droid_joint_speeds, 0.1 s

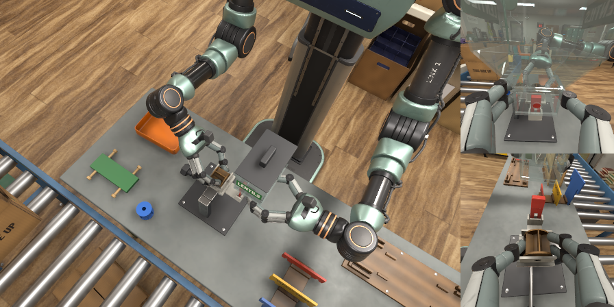R joints 10 -4 92 46 -91 1, 496 -34 945, 11 77 -63, 99 0 17, 33, tips 0 -26 146, 12 23 147, -12 26 147. L joints 15 11 77 93 -93 2, 497 87 1022, 0 -99 -14, -100 0 0, 55, tips 0 36 145, 12 -36 147, -12 -36 147. Torso joints 822. Base. Camera 787 153 1725, -41 -22 -88, -56 83 5

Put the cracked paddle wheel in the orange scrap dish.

[0.00, 0.00, 0.03, 0.00, -0.02, 0.02, 0.86, 0.000, 0.034, -0.011, 0.000, -0.029, -0.008, 0.000, -0.026, -0.006, 0.00, 0.00, 0.00, 0.00, 0.00, 0.00, 0.68, 0.000, 0.000, 0.000, 0.000, 0.000, 0.000, 0.000, 0.000, 0.000, 0.000, 0.000, 0.000, 0.00]
